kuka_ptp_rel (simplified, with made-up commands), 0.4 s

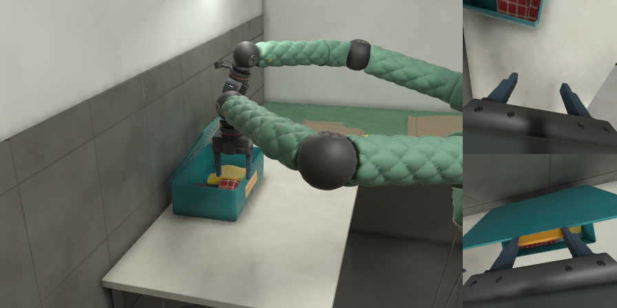R joints 103 16 -89 78 -97 83 -128, 937 90 328, 37 7 -93, 19 -98 0, 80. L joints 113 58 -109 104 101 -87 -36, 766 363 226, 0 0 -100, -98 -18 0, 81. Torso joints 598. Base. Camera 93 1622 855, 44 -82 -37, -88 -47 -3

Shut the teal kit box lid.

R: PTP_REL {A1 -3.28, A2 3.05, A3 -1.13, A4 8.24, A5 1.86, A6 1.71, A7 4.87}
R: GRIP(69.6)
L: PTP_REL {A1 -0.09, A2 -0.07, A3 -0.02, A4 -0.19, A5 0.02, A6 0.04, A7 -0.13}
